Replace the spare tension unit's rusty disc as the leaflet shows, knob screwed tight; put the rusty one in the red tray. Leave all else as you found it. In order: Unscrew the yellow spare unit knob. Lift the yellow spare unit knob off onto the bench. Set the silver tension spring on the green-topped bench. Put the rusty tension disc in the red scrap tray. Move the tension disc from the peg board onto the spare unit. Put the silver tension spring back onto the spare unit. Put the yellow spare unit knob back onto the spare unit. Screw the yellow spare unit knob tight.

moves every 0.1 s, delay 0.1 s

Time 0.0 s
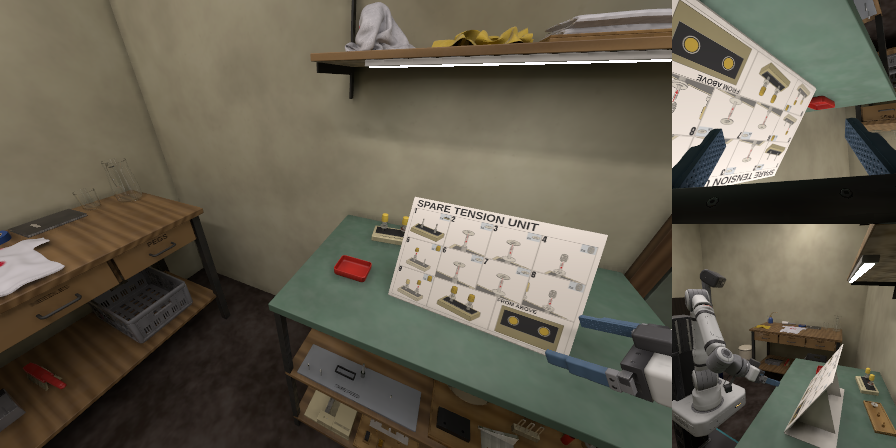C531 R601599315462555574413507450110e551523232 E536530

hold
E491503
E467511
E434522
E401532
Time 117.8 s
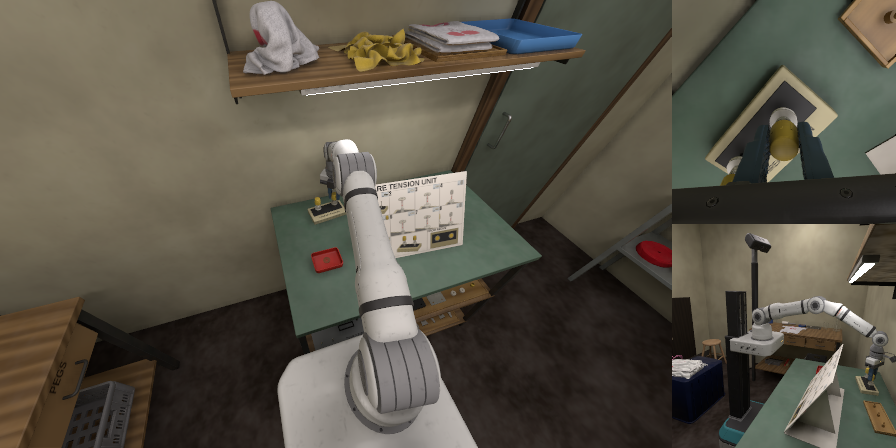C548 R499686453500600500590500456025e512590368 E482548

R500500500500556499500
R500499500500555499500
R500499500500555500500
R500500500501556500500
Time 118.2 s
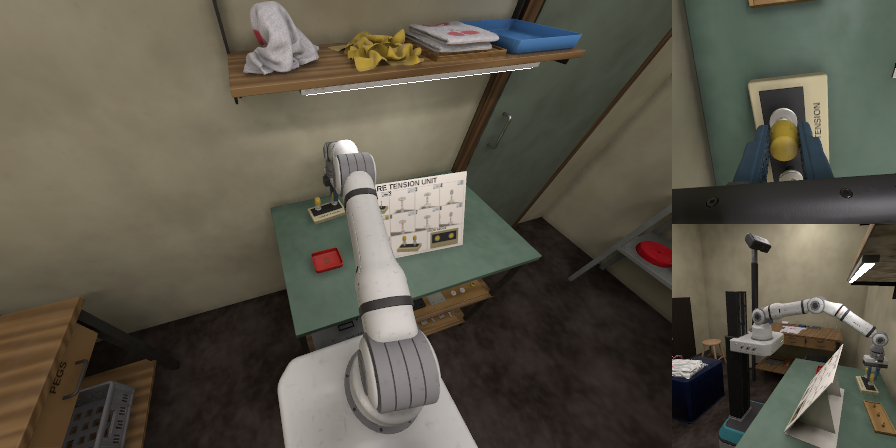C548 R499686453500600500529500404025e512590368 E482548

R500500500501554500500
R500500500500479500500
hold
hold
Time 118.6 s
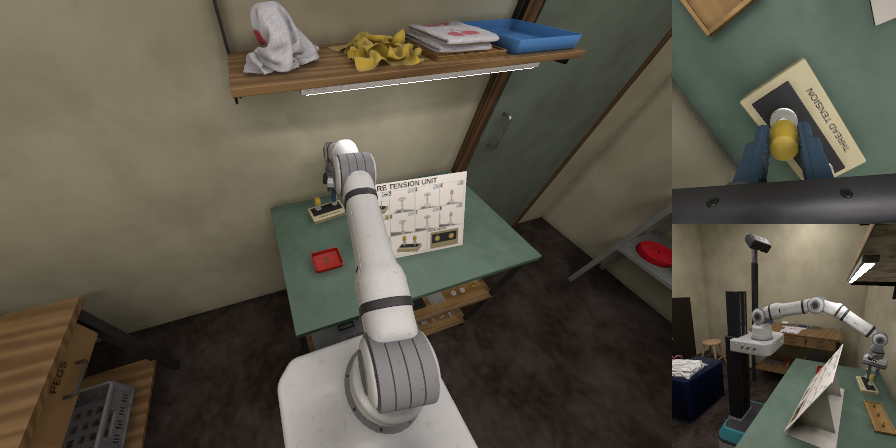C548 R499686453500600500504500400024e512590368 E482548

hold
hold
R500500500499508500500
R500500500499515500500
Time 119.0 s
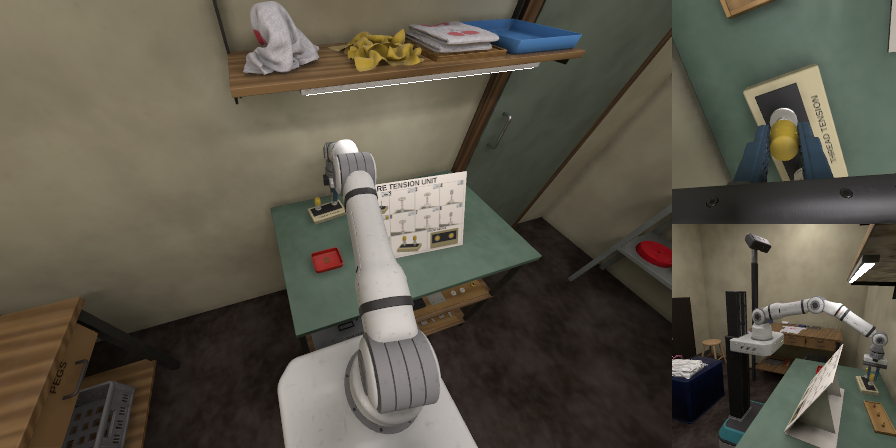C548 R499686453500600500515500401024e512590368 E482548

R500500500500512500500
hold
R500500500500502500500
hold
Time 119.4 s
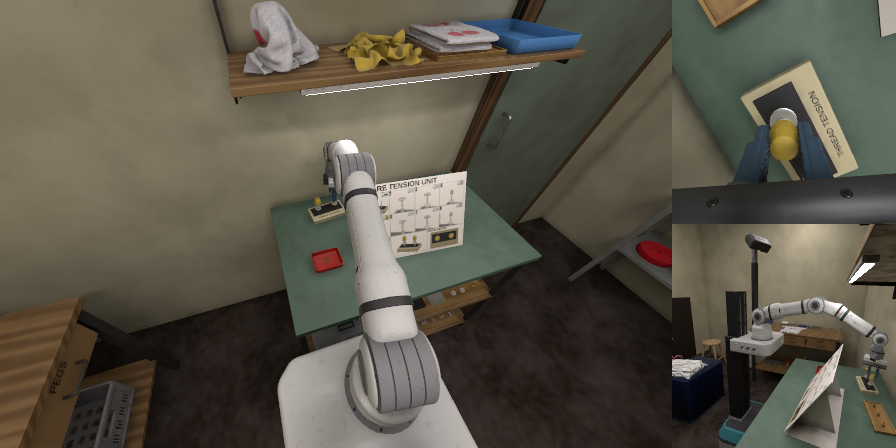C548 R499686453500600500502500400024e512590368 E482548

hold
R500500500500500500521
hold
hold
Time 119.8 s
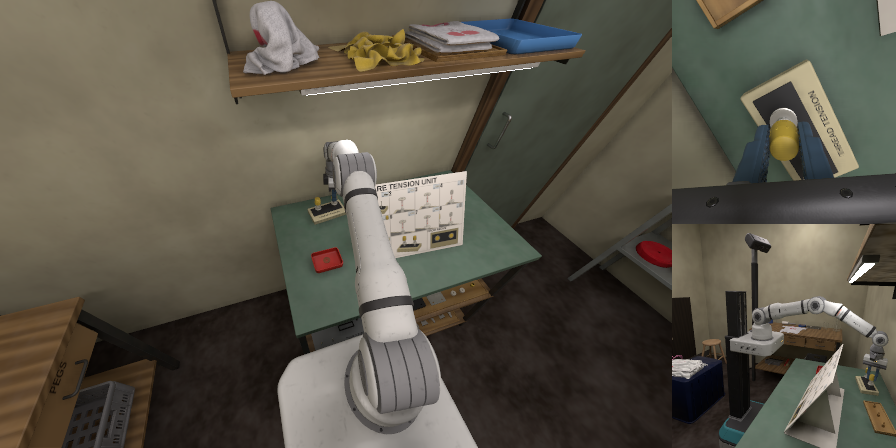C548 R499686453500600500501500400029e512590368 E482548

hold
hold
hold
R500497500
R500487499
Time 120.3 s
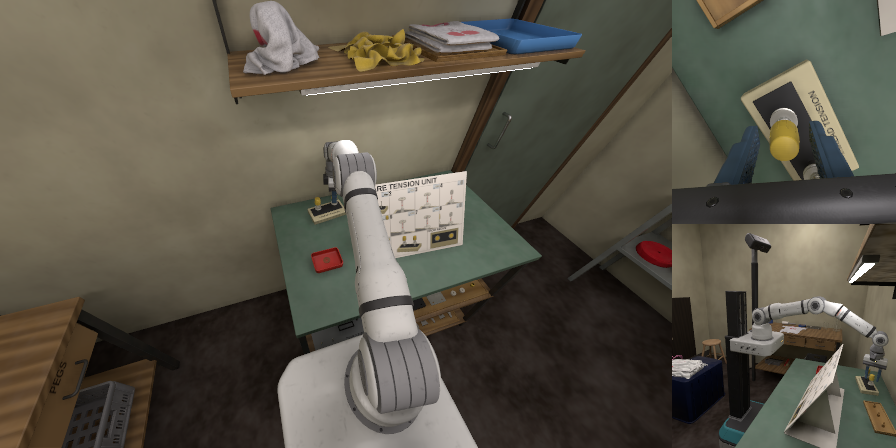C548 R499686453500600500501500400045e512590368 E482548

R500476499501500500500
R501469497504500501500
R501467495507500501505
R501473493512500502500
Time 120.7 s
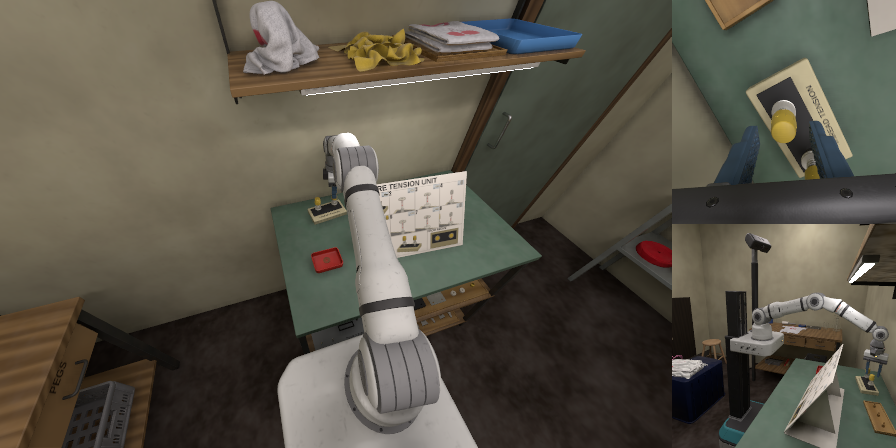C548 R499677452499600502501502400045e512582366 E482548

R501482491515500502508
R502486489516500502500
R501486490517500503503
R501486490517500503500
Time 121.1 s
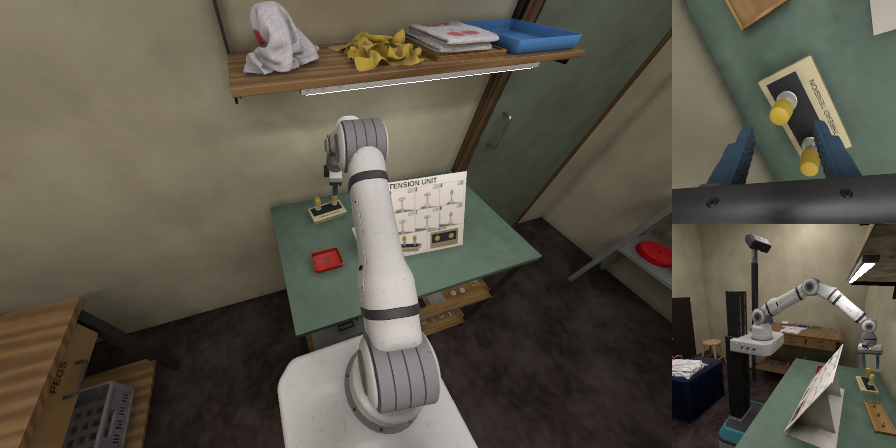C548 R500668449497597523501523403053e513563357 E482548

R502486489517500502503
R502486490516500502500
R501487491515500503500
R501491493511500502500
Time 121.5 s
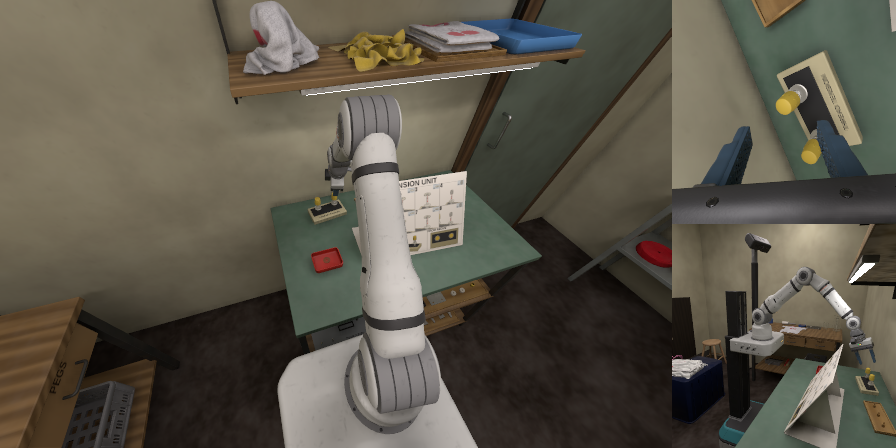C548 R501663445494590544500544410059e515550347 E482548

R501494495507500501500
R500497498
hold
R500500500500500500500
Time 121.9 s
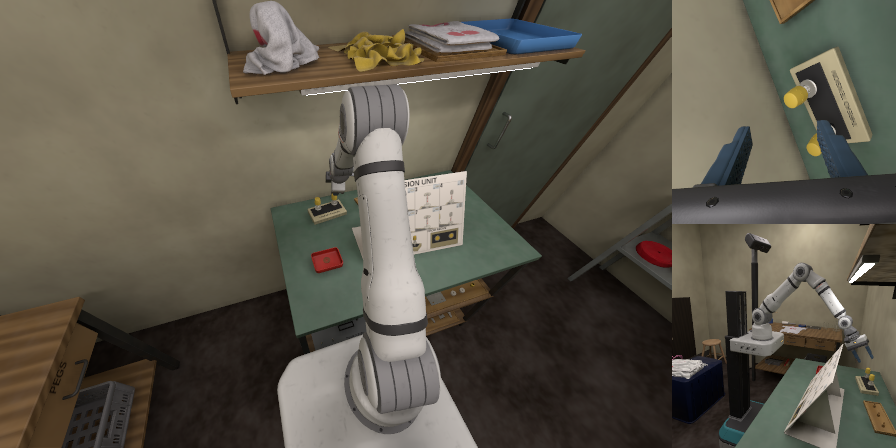C548 R501659442492582557499557418059e515546343 E482548

hold
hold
hold
hold
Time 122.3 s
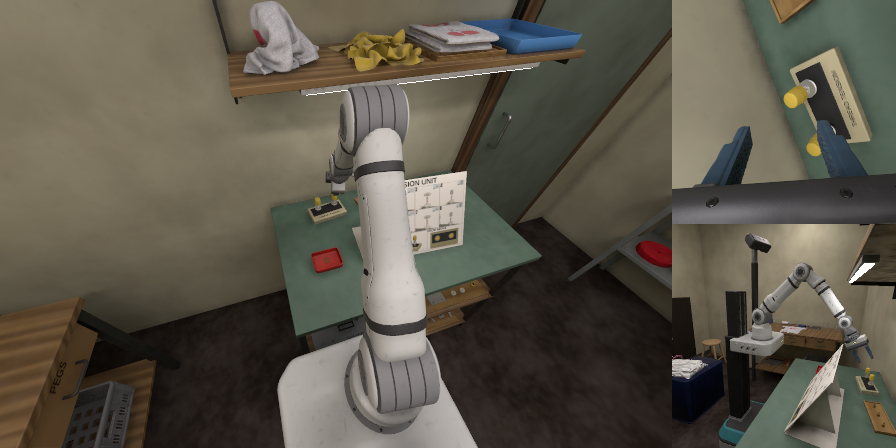C548 R501659442492582557499557418059e515546343 E482548

hold
hold
hold
